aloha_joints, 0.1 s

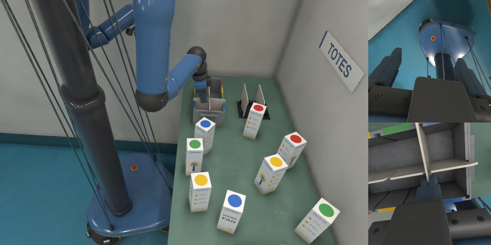R joints -21 -17 111 -11 -89 66, 343 -162 103, 15 -15 -98, -71 -71 0, 2. L joints 0 -21 132 0 -111 0, 295 215 199, 0 0 -100, 0 -100 0, 94. Torso joints 831. Base. Camera -313 -738 806, 49 52 -70, 75 -66 3
[-0.001, -0.365, 2.304, 0.002, -1.939, -0.001, 1.00, -0.365, -0.304, 1.940, -0.196, -1.548, 1.144, 0.02, 0.831, 0.000, 0.000, 0.000]

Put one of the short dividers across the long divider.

[-0.001, -0.365, 2.304, 0.002, -1.939, -0.001, 1.00, -0.366, -0.305, 1.940, -0.196, -1.547, 1.145, 0.23, 0.831, 0.000, 0.000, 0.000]
